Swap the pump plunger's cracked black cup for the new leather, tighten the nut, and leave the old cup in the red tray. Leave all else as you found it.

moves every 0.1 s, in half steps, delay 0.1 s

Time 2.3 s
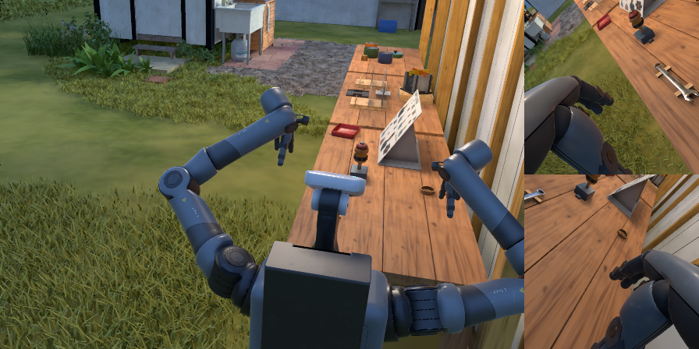C524 R636666578500600500522500597096t517487622i529606624m506607625r482607621e659673487 L517648618501600500477500403096t517513622i529394623m506393625r482393621e444650557

hold
B497500505
B491500518
L498498496 B483499537
R495496497 B475499553
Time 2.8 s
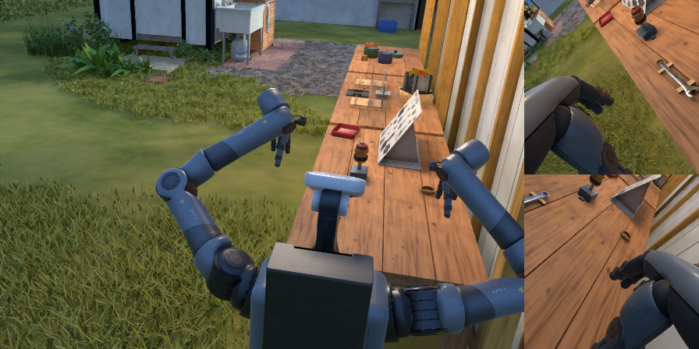C524 R632666579500600500519500598096t517487622i529606624m506607625r482607621e658673488 L513648616500600500480500402096t517513622i529394623m506393625r482393621e442650554

R492496498 L491498495 B470498562
R495496497 L493498496 B469498564
B470498562
B473499553
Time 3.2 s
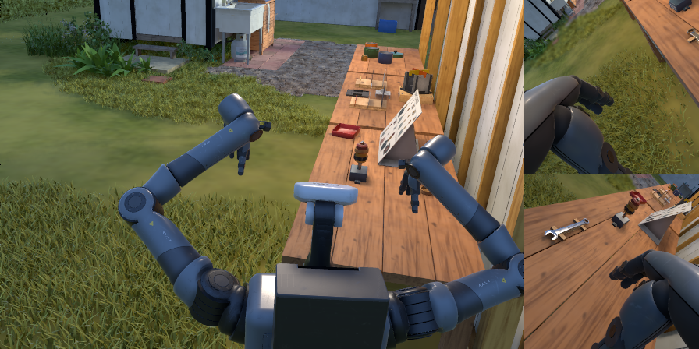C524 R606665584500600500500500600096t517487622i529606624m506607625r482607621e651673499 L481648596501600500499500400096t517513622i529394623m506393625r482393621e426650525

B479499540
L504500500 B487499525
R503502502 L504502505 B496500510
R505504503 L505502508 B502500504
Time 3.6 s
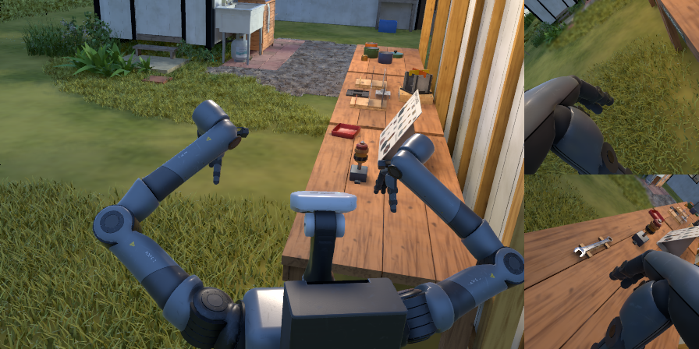C524 R591665583500600500489500599096t517487622i529606623m506607625r482607621e644673506 L466648582501600501511501401096t517513622i529394623m506393625r482393621e417650501

B505500508
B506500518
B509500528
R496496500 L495500497 B511500535
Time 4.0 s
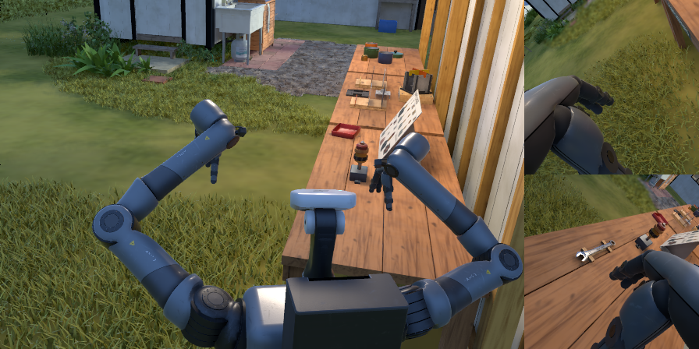C524 R588666588500600500486500599096t517487622i529606624m506607625r482607621e642673509 L463648583500600500514500401096t517513622i529394623m506393625r482393621e416650501

R496500502 B514500540
B516500545
B518501550
L498500499 B519501557
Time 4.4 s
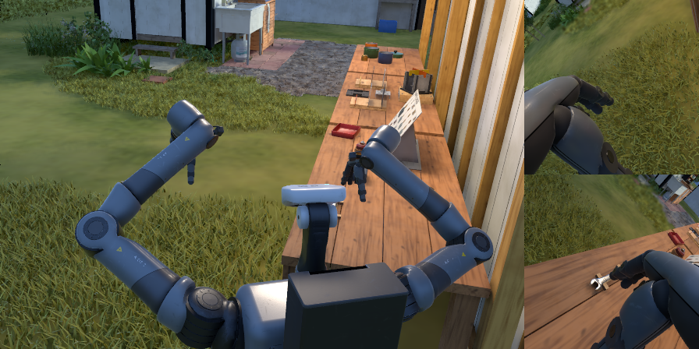C524 R568666601500600500474500597096t517487622i529606624m506607625r482607621e633673528 L445648580500600500526500403096t517513622i529394623m506393625r482393621e409650493

R496498500 B521501561
L497500498 B523501566
B525502570
B526502575
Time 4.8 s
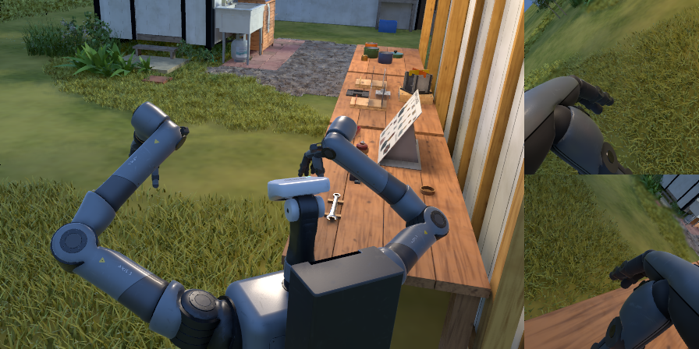C524 R531666616500600500454500589096t517487622i529606624m506607625r482607621e607673563 L415648569500600501546500411096t517513622i529394623m506393625r482393621e399650475

B527502577
B528502579
R498500499 L498500499 B529502581
B530503583
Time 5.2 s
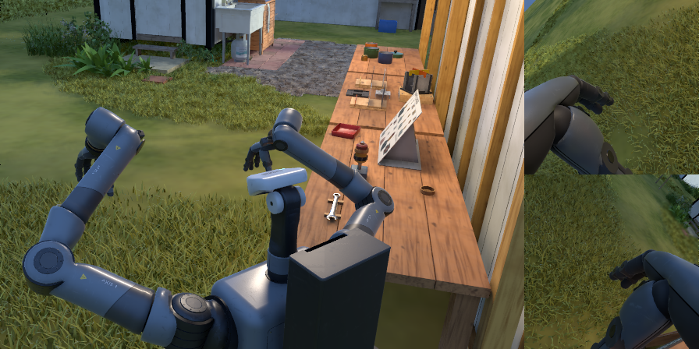C524 R493666624500600500436500577096t517487622i529606623m506607625r482607621e584673584 L389648554500600501563500423096t517513622i529394623m506393625r482393621e394650461

B530503585
B530503584
B530503582
B529503581
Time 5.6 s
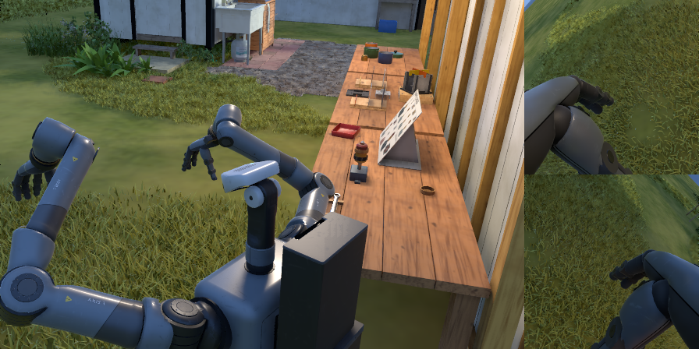C524 R445666622500600500419500558096t517487622i529606623m506607625r482607621e543673607 L362648528500600501581500442096t517513622i529394623m506393625r482393621e391650439

B529503580
B528503577
B527503574
B526502570
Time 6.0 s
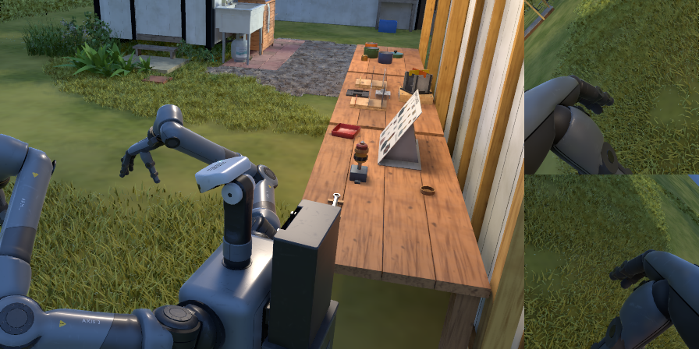C524 R400666608500600500407500536096t517487622i529606623m506607625r482607621e499673618 L344648497500600501593500464096t517513622i529394623m506393625r482393621e394650417

B525502567
B523502564
B521502560
R503498499 B520502555
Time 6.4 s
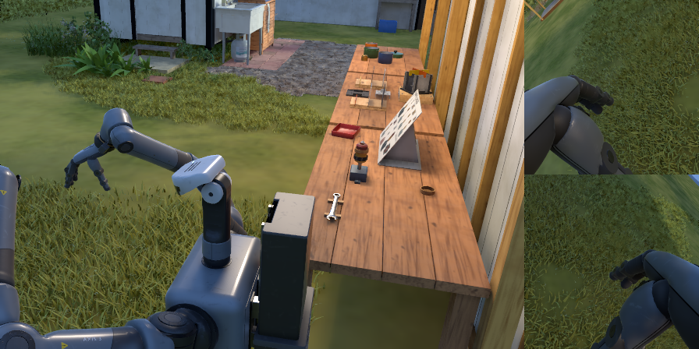C524 R367666589500600500401500516096t517487622i529606623m506607625r482607621e460673619 L335648468500600501599500484096t517513622i529394623m506393625r482393621e400650401

B518502550
L501500503 B516502543
B514502537
B511501532
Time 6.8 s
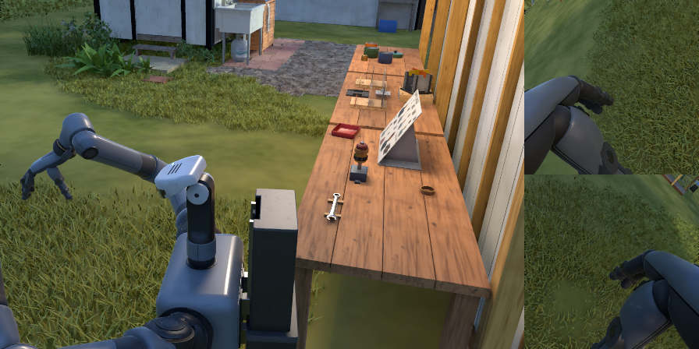C524 R346666571500600500400500501096t517487622i529606623m506607625r482607621e432673614 L332648447500600501600500498096t517513622i529394623m506393625r482393621e407650389

R502500501 B508501525
B506501520
R502498504 B505501514
L501498503 B502501508
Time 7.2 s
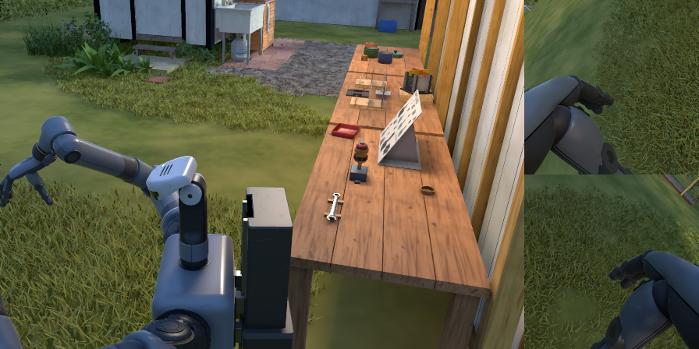C524 R337666561500600500400500494096t517487622i529606623m506607625r482607621e417673610 L332648436500600501600500506096t517513622i529394623m506393625r482393621e411650383

hold
R503500502
L502498501
hold
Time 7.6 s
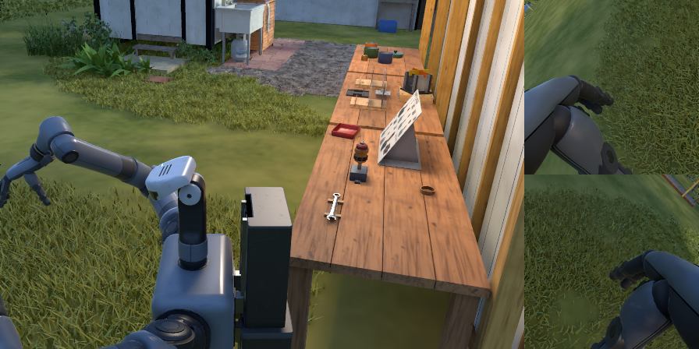C524 R337666561500600500400500494096t517487622i529606623m506607625r482607621e417673610 L332648437500600501600500506096t517513622i529394623m506393625r482393621e411650383

hold
hold
hold
B500500500
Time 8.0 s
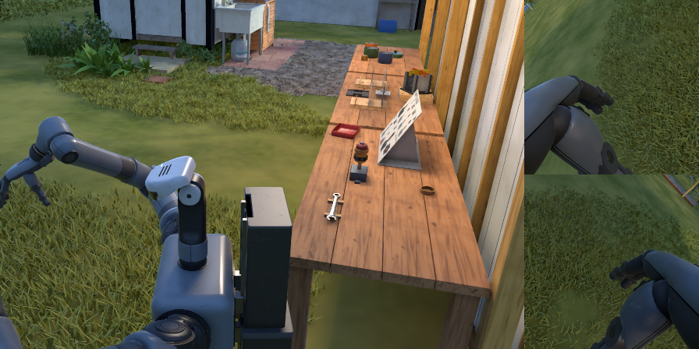C524 R337666561500600500400500493096t517487622i529606623m506607625r482607621e417673609 L332648436500600501600500506096t517513622i529394623m506393625r482393621e412650383

B496500498
B488500495
B479500493
B469500494
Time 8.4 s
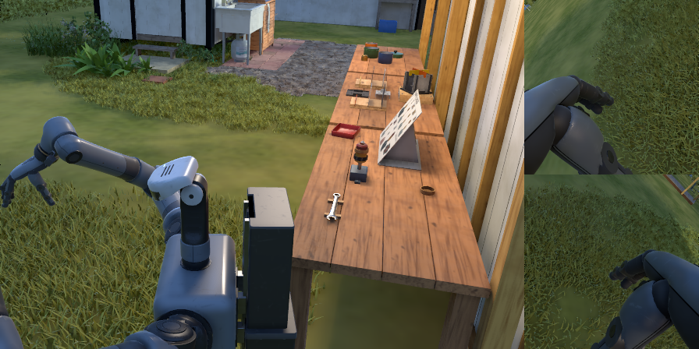C524 R341666564500600500400500496096t517487622i529606623m506607625r482607621e421673610 L333649439500600501600500504096t517513622i529394623m506393625r482393621e412650384

B460500493
B453500490
B447500486
B441500483
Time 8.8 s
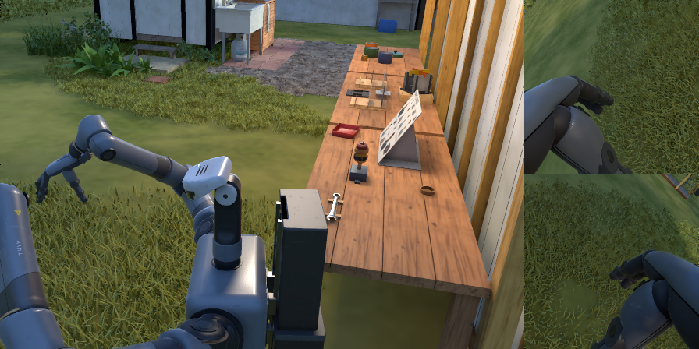C524 R363666570500600500400500500096t517487622i529606623m506607625r482607621e443673613 L351648446500600501600500500096t517513622i529394623m506393625r482393621e424650388

B438500480
L502498501 B434500478
R503498499 B433500476
B433500475
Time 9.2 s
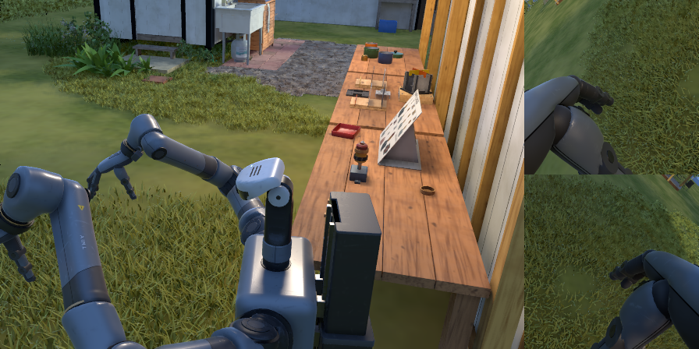C524 R397666578500600500400500507096t517487622i529606623m506607625r482607621e478673615 L376648455500600501600500493096t517513622i529394623m506393625r482393621e445650392

B436501475
B438501475
B443500478
B447500481
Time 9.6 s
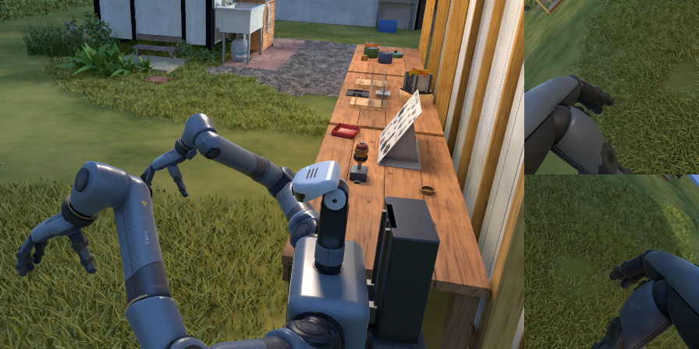C524 R433666585500600500401500514096t517487622i529606623m506607625r482607621e517673616 L403648463500600501599500486096t517513622i529394623m506393625r482393621e467650395

B454500481
L499502497 B462500483
L497502501 B471500488
B480500492
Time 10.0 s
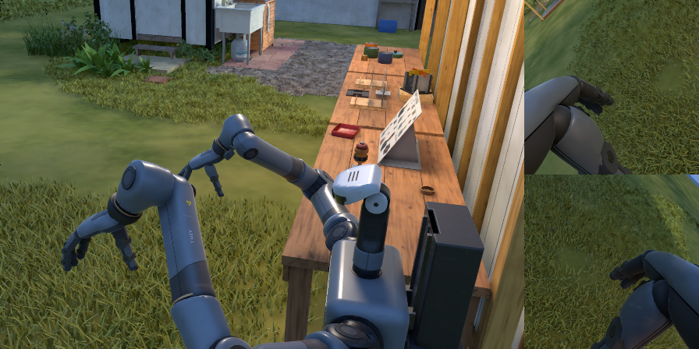C524 R458665587499600500402499519096t517487622i529606623m506607625r482607621e548673613 L422648467499600501598501481096t517513622i529394623m506393625r482393621e485650396

R494502499 B489500495
hold
hold
hold
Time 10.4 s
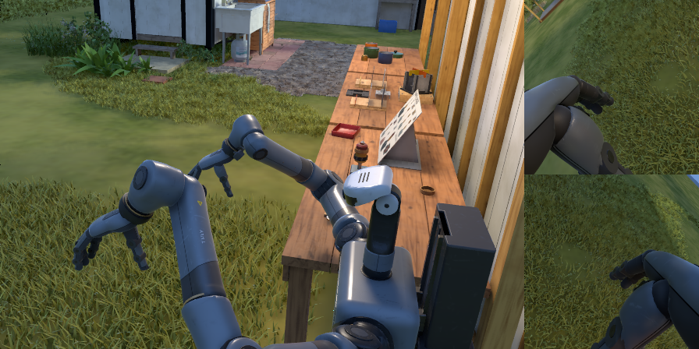C524 R461666587500600500402500520096t517487622i529606623m506607625r482607621e552673613 L424648468500600501598501480096t517513622i529394623m506393625r482393621e487650396

hold
hold
hold
hold
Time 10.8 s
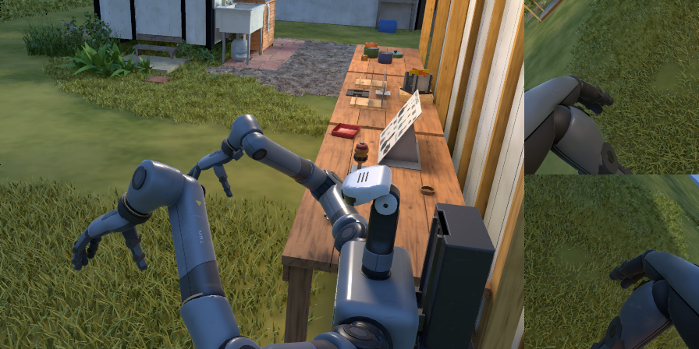C524 R461666587500600500402500520096t517487622i529606623m506607625r482607621e552673613 L424648468500600501598500480096t517513622i529394623m506393625r482393621e487650396

hold
hold
Rr501492501
Rr503463497
Rr505438472
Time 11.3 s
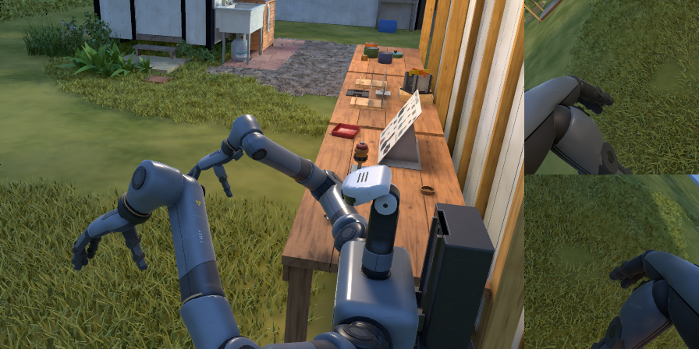C524 R461666587500600500402500520096t517487622i529606623m506607625r482605621e552673613 L424648468500600501598500480096t517513622i529394623m506393625r482393621e487650396

Rr504445451
Rr502471454
Rr500493474
hold
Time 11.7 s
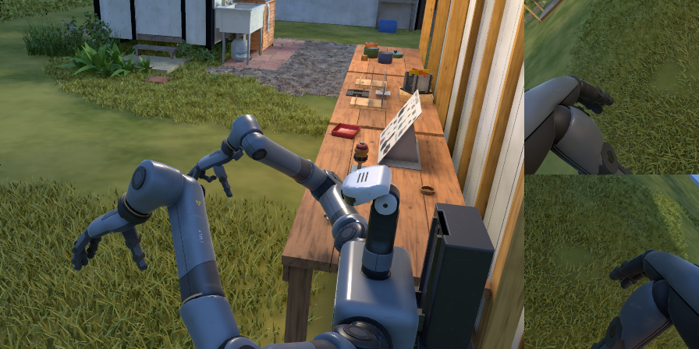C524 R461666587500600500402500520096t517487622i529606623m506607625r487540578e552673613 L424648468500600501598500480096t517513622i529394623m506393625r482393621e487650396

Rr500500494
R500496500 L500496500
R500486500e500486500 L500486500e500486500
R500472500e502470501 L500472500e501470498
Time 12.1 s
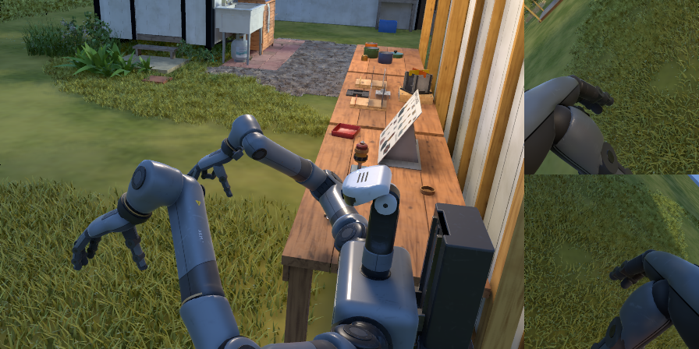C524 R461665587500600500402500520096t517487622i529606623m506607625r487540568e551673613 L424648468500600501598500480096t517513622i529394623m506393625r482393621e487650396

R501458498e500460500 L503458499e500460500
R503448499e494456499 L503450499e498456503
R500448500e494454499 L500448500e498454503
R498452499e498454499 L498452499e499454502
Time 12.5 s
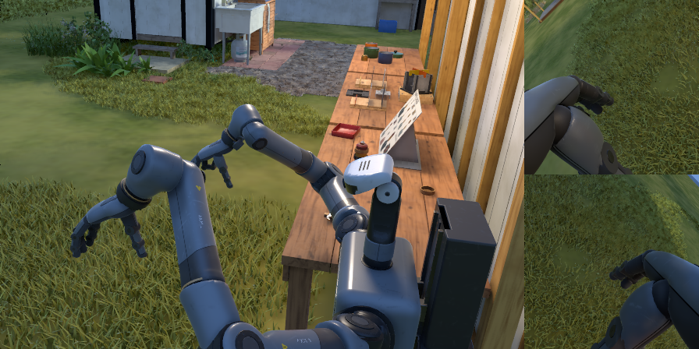C524 R461655587500600500402500520096t517487622i529606623m506607625r487540567e551662613 L424637468500600501598500480096t517513622i529394623m506393625r482393621e487640397

R500456500e500456500 L500456500e500456500
R500456500e500456500 L500456500e500456500
R500460500e502458501 L500458500e500458500
R500460500e502458501 L500460500e500458500
